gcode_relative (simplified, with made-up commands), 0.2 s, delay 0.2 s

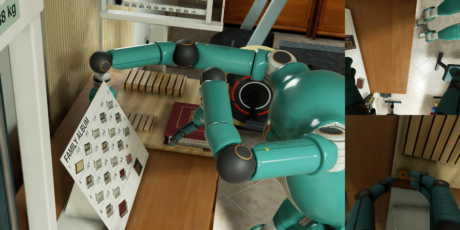R 674 -218 61, -3 0 -100, -100 4 3, 34, tips 0 -26 145, 12 25 147, -12 25 147. L 381 70 150, 1 -1 -100, -96 29 -1, 126, tips 0 100 127, 12 -101 130, -12 -100 130. Base. Camera 691 1389 1104, -13 -84 -53, -99 12 5

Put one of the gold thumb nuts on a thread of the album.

T1 G91 G1 X0.1 Y0.1 Z-16.1
